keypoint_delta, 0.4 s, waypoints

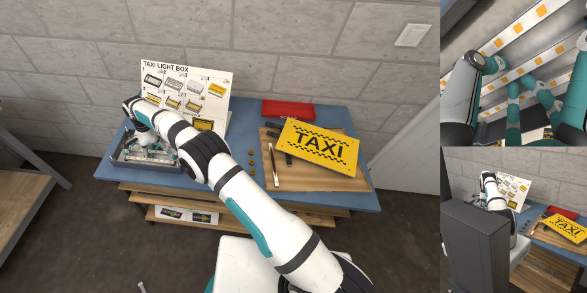R -295 773 556, 0 100 -3, 11 3 99, 24, tips 0 -22 146, 109 -36 132, 11 15 146, -12 15 145, -107 -35 134. Base. Head 8 53. Camera 796, 0 80 60, 100 0 0

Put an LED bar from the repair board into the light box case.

R500491496499501499500500508t500501500i503499497m502502501r499502501l495498496 B500500500 E500500
